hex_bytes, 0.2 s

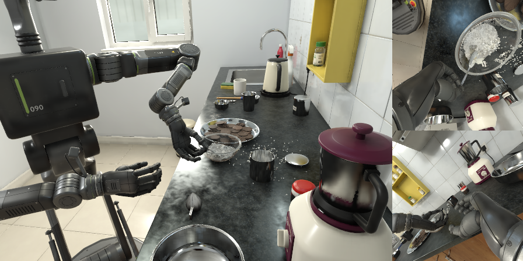R -160 399 625, 61 13 78, 79 -15 -59, 42, tips 15 18 124, 21 75 125, 4 75 125, -12 76 121, -28 78 109. L 2 409 730, 76 20 -62, 18 -98 -10, 0, tips 18 -40 123, 19 -53 120, 5 -47 118, -12 -73 122, -28 -75 109. Camera 1410, -3 42 91, 100 6 0

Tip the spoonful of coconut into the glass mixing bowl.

7DA8177437A38F99249038008008008008008008008008008008008008008008008337BC7EA7FC7D4810FFF800800800800800800800800800800800800800800800
